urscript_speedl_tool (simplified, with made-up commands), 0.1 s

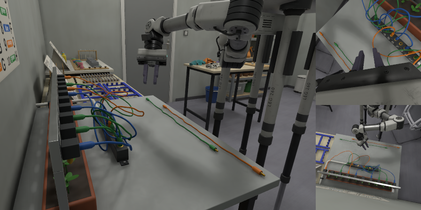R -25 167 750, -6 83 -56, -100 0 10, 26. Base. Camera 370, 1 33 94, 100 -3 0

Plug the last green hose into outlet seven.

speedl(in_tool([0.126, -0.222, 0.092, 0.45, 0.02, -0.59]), a=5)
rq_move(194)
set_base([0.000, 0.000, 0.00])
